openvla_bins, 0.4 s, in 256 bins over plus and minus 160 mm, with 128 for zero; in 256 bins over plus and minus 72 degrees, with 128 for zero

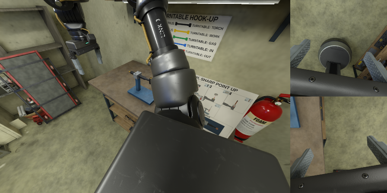R -261 -148 497, 0 73 68, -41 62 -67, 110. L -562 198 286, 0 73 68, 41 -62 67, 110. Base. Head -66 43. Camera 1444, 0 -73 -68

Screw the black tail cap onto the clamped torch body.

134 126 130 128 128 128 162 128 128 128 128 128 128 255 128 128 128 128 128
